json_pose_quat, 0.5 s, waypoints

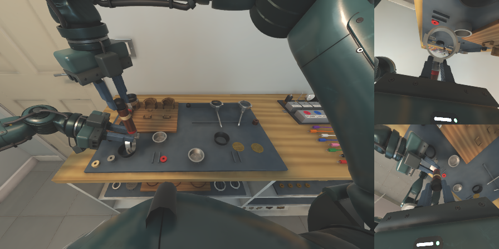R 397 122 281, 3 1 -100, 76 -65 2, 25. L 400 133 149, 0 -90 -43, 100 0 0, 20. Base. Camera 111 -11 457, 71 -10 -70, -14 -99 0
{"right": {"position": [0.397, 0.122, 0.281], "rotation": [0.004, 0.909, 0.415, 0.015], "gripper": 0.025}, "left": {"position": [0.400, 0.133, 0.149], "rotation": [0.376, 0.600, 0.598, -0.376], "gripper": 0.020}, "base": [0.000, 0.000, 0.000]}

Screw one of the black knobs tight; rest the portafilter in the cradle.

{"right": {"position": [0.396, 0.122, 0.280], "rotation": [-0.005, 0.995, -0.102, 0.011], "gripper": 0.000}, "left": {"position": [0.400, 0.132, 0.151], "rotation": [0.380, 0.600, 0.596, -0.374], "gripper": 0.000}}
